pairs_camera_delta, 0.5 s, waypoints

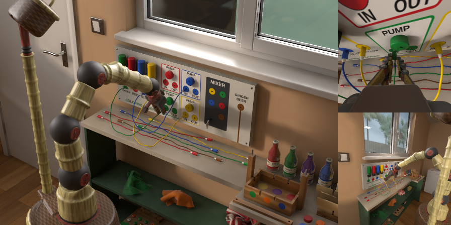R -38 -9 2486, 17 39 91, 80 49 -35, 12. Base. Camera 1346, 0 -87 -50

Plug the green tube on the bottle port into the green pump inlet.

position x=+5 y=-7 z=+2 rotation rx=-6.3 ry=-4.5 rz=+1.9 grip=-12 | base forward=+0 left=+0 turn_left=+0.0
